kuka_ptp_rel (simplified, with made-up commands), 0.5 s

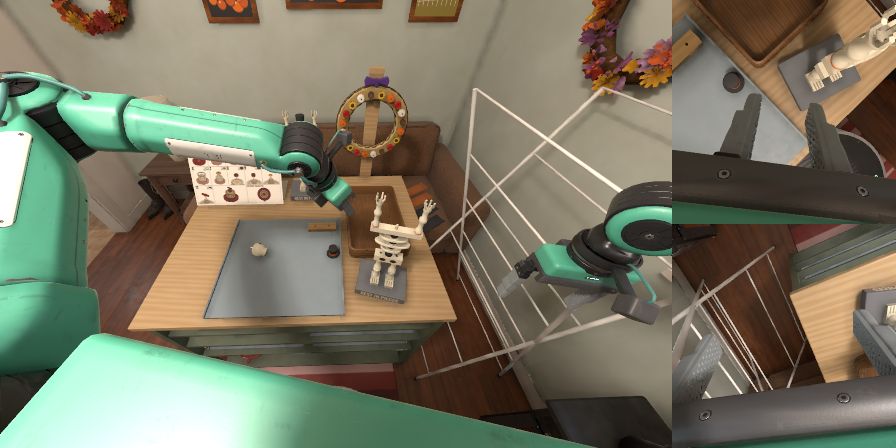R joints -23 123 19 136 107 -64 54, 389 -324 345, 0 0 -100, 0 100 0, 110. L joints 109 40 -105 121 -99 59 45, 544 74 367, 36 -30 -88, -65 -76 0, 38. Torso joints 730. Base. Head 11 47. Camera 134 14 746, 67 13 -73, 19 -98 0

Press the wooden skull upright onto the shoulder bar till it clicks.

R: PTP_REL {A1 -0.09, A2 0.07, A3 0.05, A4 -0.04, A5 0.01, A6 0.04, A7 0.01}
L: PTP_REL {A1 -6.55, A2 15.76, A3 -4.54, A4 -0.92, A5 1.81, A6 -11.91, A7 -29.28}
